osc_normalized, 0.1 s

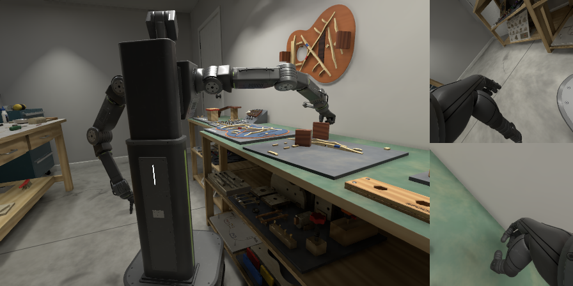R 359 -782 830, 0 0 -100, 60 -80 0, 10, tips 15 23 90, 15 55 91, 6 36 62, -8 34 55, -18 33 50. L 128 288 436, 6 5 -100, -98 -21 -7, 81, tips 13 10 103, 18 -89 104, 3 -90 105, -11 -90 102, -24 -88 86. Base. Camera -904 -361 1035, 96 15 -22, 15 -99 -5

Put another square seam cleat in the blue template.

[0.005, 0.003, 0.001, 0.000, 0.000, 0.000, 0.75, 0.000, 0.000, 0.000, 0.000, 0.000, 0.000, 0.000, 0.000, 0.000, 0.000, 0.000, 0.000, 0.000, 0.000, 0.000, 0.000, 0.000, 0.000, 0.000, 0.000, 0.000, -1.00, 0.000, 0.000, 0.000, 0.000, 0.000, 0.000, 0.000, 0.000, 0.000, 0.000, 0.000, 0.000, 0.000, 0.000, 0.000, -0.011, -0.007, -0.009]
